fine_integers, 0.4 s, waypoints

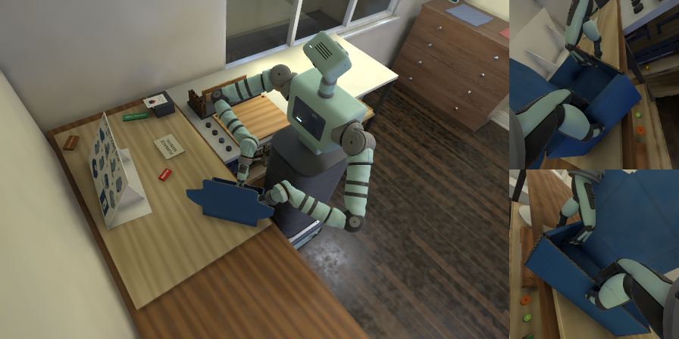R 406 -22 870, 9 6 -99, 81 58 11, 0, tips 12 35 102, 17 43 104, 1 46 104. L 398 112 856, -5 7 -100, -65 76 8, 4, tips 13 -32 103, 17 -48 104, 4 -49 103. Base. Camera 920 601 2050, -42 -45 -79, -80 59 9
40620,-2175,86957,14058,27434,1551,0,1233,3529,10208,1745,4332,10443,96,4560,10352,39774,11229,85579,10776,-29256,-1292,433,1272,-3177,10320,1673,-4844,10448,390,-4896,10319,0,0,0

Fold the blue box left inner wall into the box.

40626,-2308,86015,14182,27438,1416,51,1791,6646,8160,1540,1966,9010,387,3498,9794,39802,11328,84272,10489,-28476,-3629,0,1349,-4440,9870,1712,-3890,10070,390,-4544,10217,16,-12,-1
